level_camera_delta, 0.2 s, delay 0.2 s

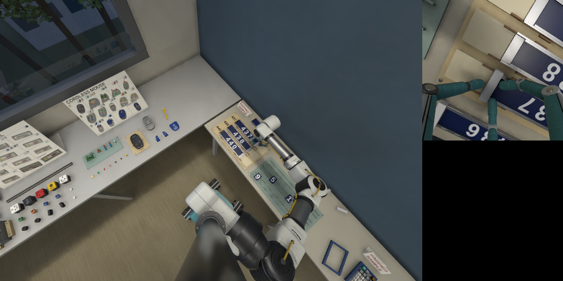R 323 1117 417, 0 100 0, -59 0 81, 28, tips 0 -22 200, 15 10 199, -18 10 199. Base. Camera 1145, 0 93 36, 100 0 0

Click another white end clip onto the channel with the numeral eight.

R574481438500520500510t500497500i506503501m496503500 B500500500
